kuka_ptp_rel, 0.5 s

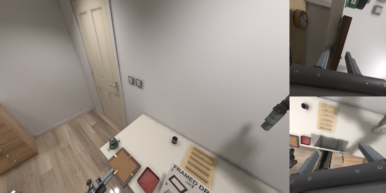R joints -25 141 38 108 -74 43 142, 453 -380 564, 0 0 -100, 0 -100 0, 110. L joints -2 33 -74 53 69 34 -25, 364 313 9, 90 -43 0, 0 0 100, 43. Torso joints 903. Base. Head 14 32. Camera 138 22 820, 82 21 -53, 25 -97 0

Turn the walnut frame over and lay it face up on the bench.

R: PTP_REL {A1 -0.16, A2 0.07, A3 -0.08, A4 -0.25, A5 0.03, A6 0.00, A7 -0.18}
L: PTP_REL {A1 0.06, A2 -0.60, A3 0.54, A4 -0.97, A5 0.02, A6 0.57, A7 0.41}
L: GRIP(0.2)
